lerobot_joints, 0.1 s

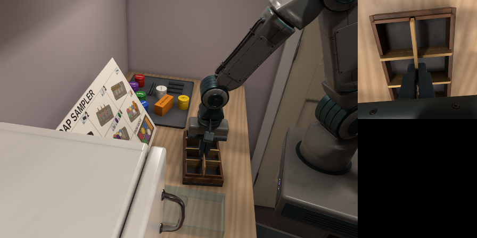R joints -37 21 -15 130 3 30 92, 409 138 917, 2 -7 -100, 95 33 0, 3. Torso joints 531. Camera 286 813 1521, 24 -78 -58, -94 -34 7
{"j1.pos": -37.2, "j2.pos": 21.1, "j3.pos": -15.2, "j4.pos": 129.5, "j5.pos": 2.8, "j6.pos": 30.4, "j7.pos": 91.7, "grip.pos": 3, "t1.pos": 530.5}

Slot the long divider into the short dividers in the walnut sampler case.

{"j1.pos": -37.2, "j2.pos": 21.8, "j3.pos": -15.1, "j4.pos": 129.7, "j5.pos": 2.8, "j6.pos": 29.5, "j7.pos": 91.7, "grip.pos": 0, "t1.pos": 530.5}
